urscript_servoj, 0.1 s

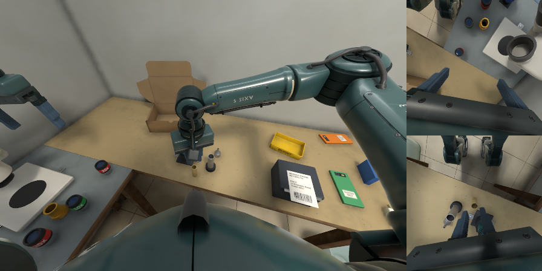R joints 99 14 -101 106 -83 78 -106, 367 14 109, -1 1 -100, -28 96 1, 26. L joints -21 116 24 98 114 -88 18, 408 431 243, 0 0 -100, 0 100 0, 110. Torso joints 311. Base. Head -3 46. Camera 110 -4 481, 70 -3 -72, -5 -100 0
servoj([1.7347, 0.2376, -1.7676, 1.8470, -1.4517, 1.3672, -1.8435]) # right
rq_move(195) # right
servoj([-0.3607, 2.0169, 0.4273, 1.7152, 1.9856, -1.5415, 0.3118]) # left
rq_move(0) # left
set_torso([0.311])
set_base([0.000, 0.000, 0.0000])
set_head([-0.0490, 0.7977])

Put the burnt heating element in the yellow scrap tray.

servoj([1.8187, 0.2471, -1.7102, 1.8411, -1.3534, 1.4230, -1.6986]) # right
servoj([-0.3599, 2.0177, 0.4281, 1.7141, 1.9868, -1.5432, 0.3113]) # left
set_torso([0.310])
set_base([0.000, 0.000, -0.0001])
